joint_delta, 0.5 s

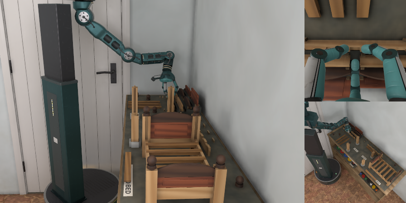R joints 40 43 51 -35 -106 -61, 439 -387 76, 12 -12 -99, 95 30 8, 32, tips 0 -24 153, 21 12 152, -21 12 152. Torso joints 766. Base. Camera -925 -1512 580, 70 65 -30, 69 -73 2

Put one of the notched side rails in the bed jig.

R503512400515575548488t500508500i495497500m505497500 B500500500
